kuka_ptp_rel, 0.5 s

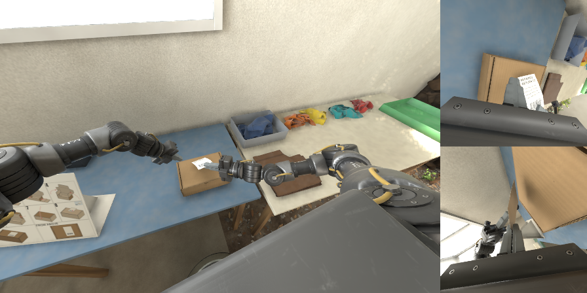R joints 41 52 -90 114 21 -10 -25, 508 -131 961, 65 73 -21, -34 3 -94, 0. L joints 84 13 -103 79 -42 4 -27, 602 -24 960, 13 -53 -84, -8 -85 53, 0. Torso joints 825. Base. Camera 123 -31 1520, 62 -27 -74, -40 -92 0

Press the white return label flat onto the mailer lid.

R: PTP_REL {A1 -3.31, A2 -3.04, A3 1.59, A4 3.43, A5 6.09, A6 -13.78, A7 -6.61}
R: GRIP(0.0)
